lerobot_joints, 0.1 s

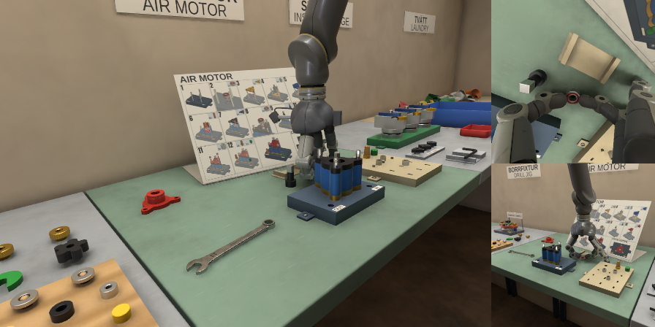R joints 17 62 7 95 -21 28 58, 600 -112 13, 0 1 -100, 40 -92 0, 19, tips 0 -23 158, 30 109 169, 0 20 160, -30 112 167. Torso joints 937. Base. Camera 160 424 250, 76 -58 -28, -62 -78 -7
{"j1.pos": 17.1, "j2.pos": 61.5, "j3.pos": 6.6, "j4.pos": 95.3, "j5.pos": -20.7, "j6.pos": 27.7, "j7.pos": 57.9, "grip.pos": 12, "thumb_x.pos": 0.0, "thumb_y.pos": -22.6, "thumb_z.pos": 158.5, "index_x.pos": 30.3, "index_y.pos": 109.5, "index_z.pos": 169.3, "middle_x.pos": 0.0, "middle_y.pos": 19.6, "middle_z.pos": 160.0, "ring_x.pos": -30.3, "ring_y.pos": 112.0, "ring_z.pos": 167.0, "t1.pos": 936.9, "forward.pos": 0.0, "left.pos": 0.0, "turn_left.pos": 0.0}

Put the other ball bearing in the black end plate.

{"j1.pos": 17.1, "j2.pos": 61.4, "j3.pos": 6.6, "j4.pos": 95.3, "j5.pos": -20.7, "j6.pos": 27.7, "j7.pos": 57.9, "grip.pos": 3, "thumb_x.pos": 0.0, "thumb_y.pos": -7.6, "thumb_z.pos": 149.3, "index_x.pos": 30.3, "index_y.pos": 108.5, "index_z.pos": 170.3, "middle_x.pos": 0.0, "middle_y.pos": -4.2, "middle_z.pos": 146.0, "ring_x.pos": -30.3, "ring_y.pos": 104.0, "ring_z.pos": 172.0, "t1.pos": 936.9, "forward.pos": 0.0, "left.pos": 0.0, "turn_left.pos": 0.0}
